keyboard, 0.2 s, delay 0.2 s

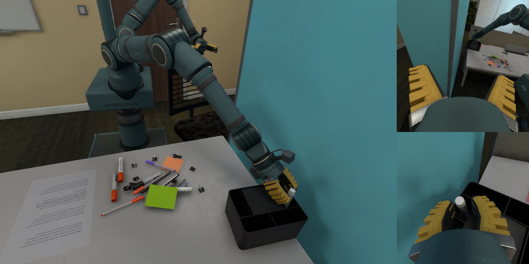R 270 451 351, 61 61 -51, -64 0 -77, 34. L 59 266 1196, 36 17 -92, -93 -2 -37, 87. Camera 570, 2 58 82, 100 -4 0

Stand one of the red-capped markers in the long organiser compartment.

R> r14 x2 L> r14
